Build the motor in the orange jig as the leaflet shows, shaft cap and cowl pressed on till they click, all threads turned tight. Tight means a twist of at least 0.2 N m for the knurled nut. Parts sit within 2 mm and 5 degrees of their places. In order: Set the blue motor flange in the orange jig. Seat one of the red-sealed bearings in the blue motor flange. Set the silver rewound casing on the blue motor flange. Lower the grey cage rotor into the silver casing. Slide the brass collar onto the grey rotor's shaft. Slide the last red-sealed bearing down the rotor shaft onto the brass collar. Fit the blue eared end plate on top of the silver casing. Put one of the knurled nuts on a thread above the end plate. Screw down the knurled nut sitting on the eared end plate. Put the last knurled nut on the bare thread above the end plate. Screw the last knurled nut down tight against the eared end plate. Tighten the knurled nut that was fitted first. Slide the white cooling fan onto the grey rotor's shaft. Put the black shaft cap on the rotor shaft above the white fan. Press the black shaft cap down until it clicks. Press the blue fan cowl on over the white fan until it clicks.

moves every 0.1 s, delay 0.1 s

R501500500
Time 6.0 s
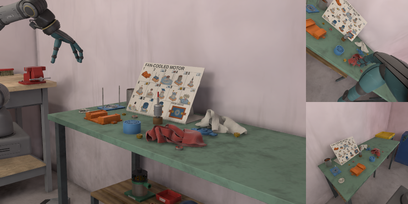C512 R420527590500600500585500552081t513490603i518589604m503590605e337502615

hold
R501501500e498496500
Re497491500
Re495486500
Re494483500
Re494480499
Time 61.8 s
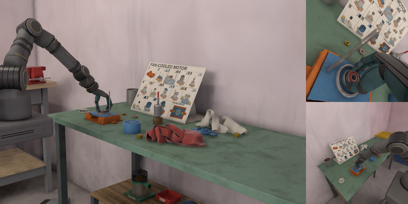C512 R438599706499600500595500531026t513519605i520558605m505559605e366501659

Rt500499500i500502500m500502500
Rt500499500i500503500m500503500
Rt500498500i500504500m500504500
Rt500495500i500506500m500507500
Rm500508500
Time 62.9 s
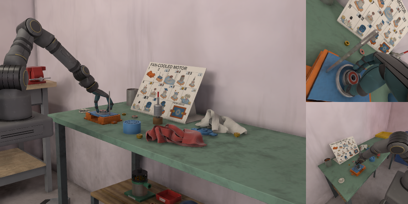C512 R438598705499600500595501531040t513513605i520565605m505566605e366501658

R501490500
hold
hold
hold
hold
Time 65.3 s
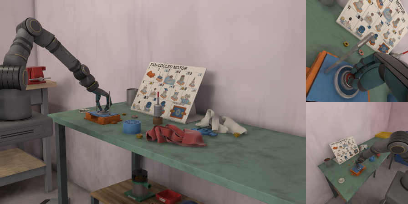C512 R438598706500600501595500531011t513527604i520552605m505551604e366501658

Rt500506498i500498499m500499500
R500511499t500508498i500497499m500498500
R501506499t500508498i499496499
R501499499t500509498i499495499m500498500
R501491499
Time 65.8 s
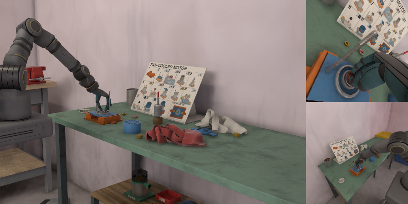C512 R438598706500600501595500531007t513531603i520552605m505549603e367501659

R501484498t500503499i500497499m500501500
R501480499t500492503i500501501m500504502
R500483499
hold
Rt500497500
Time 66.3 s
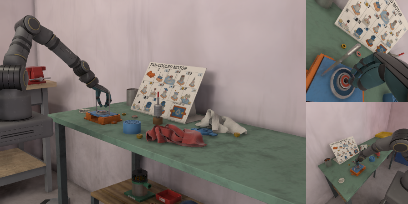C512 R438592705500600500595500531010t513529605i520551605m505551605e366498656

hold
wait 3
Rt500499501i501502500
Rt499489502i501515501m500507501
Rt499472501i501536497m500526500
Rt500455492i500547489m499542495
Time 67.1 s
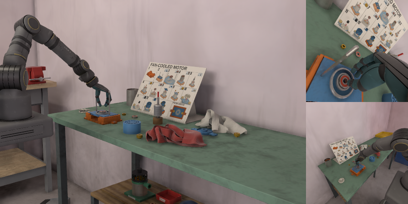C512 R438592705500600500595500531018t513524605i520556606m505553606e365498655

Rt499456485i498539485m498548485
Rt500469484i497522489
Rt501485489i497511492
Ri499506496m500507495
Rt501498498m500503498
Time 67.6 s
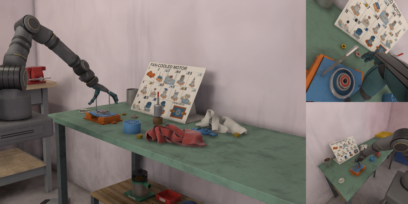C512 R438592705500600500595500531081t512471591i518607592m503608593e365498655

R501496500t500504503i500495504m500495504
R500487500t500509508i500488509m500489509
R499475504t500511508i500487509m500488509
R496462511t500508506i500495504m500495504
R492457522t500505503i500495503m500495503
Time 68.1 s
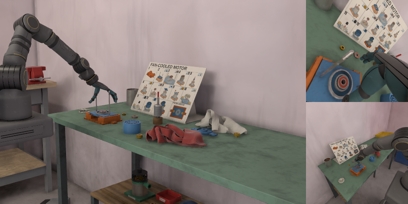C512 R438588706500600500595500531081t513477596i518600598m504601599e365496654

R486463536t500503502
R482475548t499500500i500496502m500497501
R479490556t500494496i500499501m500499501
R478500559t500499499
R478507559t500505502i500497501m500498501
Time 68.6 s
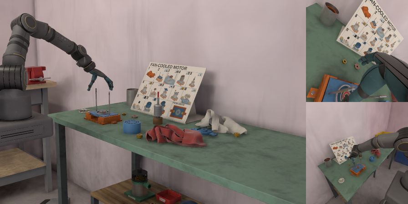C512 R432575721500600500595500531081t513481599i518595601m504596601e362497655

R478509558t500515506i500490503m500495501
R478509556t500501501i500501500m500499500
R480508551t500501500i500499500m500499500
R485506540t500495498i500505498m500503500
R490504527m500502500
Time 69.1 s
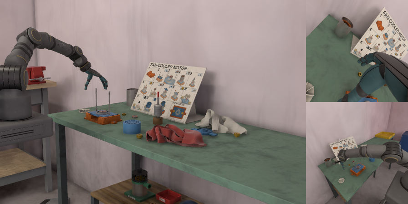C512 R423578746500600499595501531081t513486601i518592602m504594602e363513668

R495502514
hold
hold
hold
hold
B505500500
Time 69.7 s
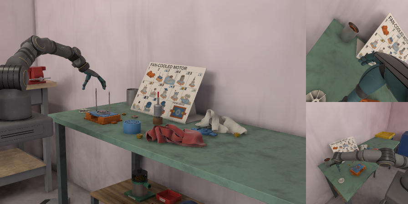C512 R420580753500600500595501531081t513484600i518595601m504595602e365520671

B515500500
B527500500
B539500500
B548500500
B556500500
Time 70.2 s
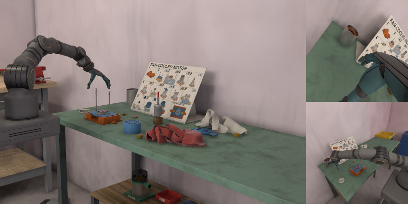C512 R427579760500600500595500531081t513483600i518595601m504595602e373520679

B561500500
B564500500
B565500499
B563500499
B558500500
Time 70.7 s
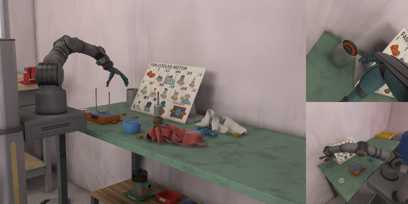C512 R452580783500600500595500531081t513483600i518595601m504595602e398520701

B550500500
B541500500
B531500500
B519500500
B508500500
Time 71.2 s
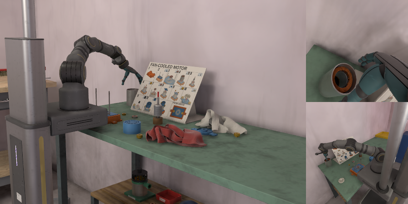C512 R471580800499600500595501531081t513483600i518595601m504595602e416520718

hold
hold
hold
hold
R501503500
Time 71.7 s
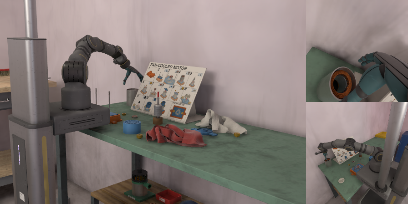C512 R472580801500600500595500531081t513483600i518595601m504595602e418520719

R500505500
R500505499
R501503499
hold
hold
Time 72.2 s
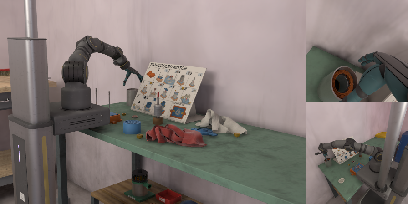C512 R472581801500600500595500531081t513483600i518595601m504595602e418521719

hold
R499506499
R499512499
R499517499
R499517499
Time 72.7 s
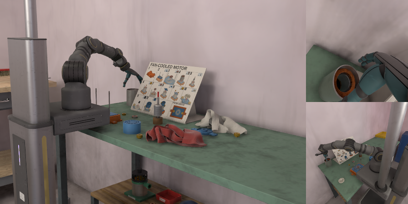C512 R472584801500600500595500531081t513483600i518595601m504595602e417521719

R500515499
R500513499
hold
hold
hold
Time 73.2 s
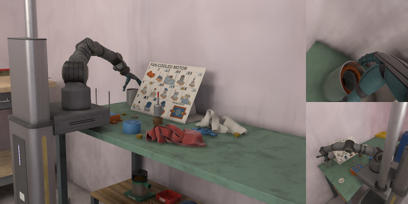C512 R472590801500600500595500531081t513483600i518595601m504595602e417523720

hold
Rt500505503i500495503m500494503
hold
Rt500506503i500494503m500494502
Rt500507502i500494502m500494500
R501500499i500495502m500495500
Rm500494500
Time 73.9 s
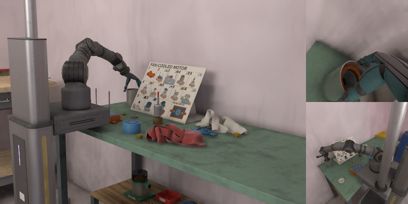C512 R472590801500600500595500531081t513490603i518588605m504588605e417524720

Rt500502500i500495500m500494500
Rt500507500i500497500m500494500
Rt500502500i500502499m500494500
Rt500512502i500495501m500496500
Rt501534500i499479502m500488500
